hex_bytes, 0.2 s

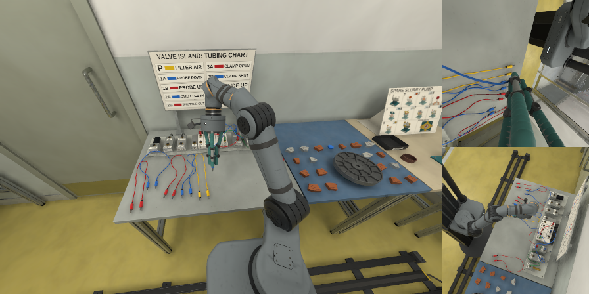R -34 487 411, -2 86 -50, 84 -26 -48, 14. Base. Head -5 44. Camera 634, 0 69 72, 100 0 0

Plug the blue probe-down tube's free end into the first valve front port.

88170C70A8CA9927D3FFF800800800800800
